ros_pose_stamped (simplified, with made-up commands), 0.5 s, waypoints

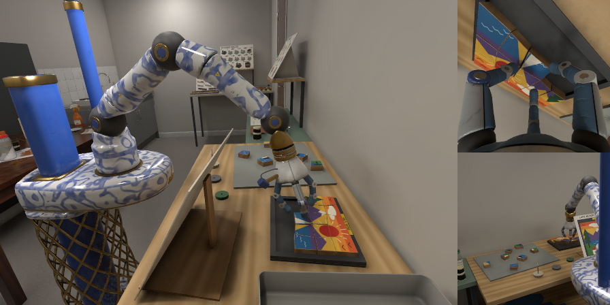R 658 -174 60, 27 -13 -95, -2 99 -15, 58, tips 0 -37 146, 32 18 147, -32 18 146. Base. Camera 525 -754 448, -9 93 -35, 100 7 -6
pose: {position: {x: 0.6584, y: -0.1744, z: 0.0601}, orientation: {x: -0.022, y: 0.988, z: -0.071, w: 0.136}}
gripper: {position: 0.0576}
thumb: {thumb_x: 0.0000, thumb_y: -0.0369, thumb_z: 0.1462}
index: {index_x: 0.0319, index_y: 0.0183, index_z: 0.1466}
middle: {middle_x: -0.0318, middle_y: 0.0185, middle_z: 0.1461}
base: {forward: 0.0000, left: 0.0000, turn_left: 0.000}

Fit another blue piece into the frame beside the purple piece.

pose: {position: {x: 0.5978, y: 0.0136, z: 0.0860}, orientation: {x: 0.044, y: 0.994, z: -0.055, w: 0.085}}
gripper: {position: 0.0612}
thumb: {thumb_x: 0.0000, thumb_y: -0.0385, thumb_z: 0.1462}
index: {index_x: 0.0338, index_y: 0.0192, index_z: 0.1466}
middle: {middle_x: -0.0333, middle_y: 0.0197, middle_z: 0.1461}
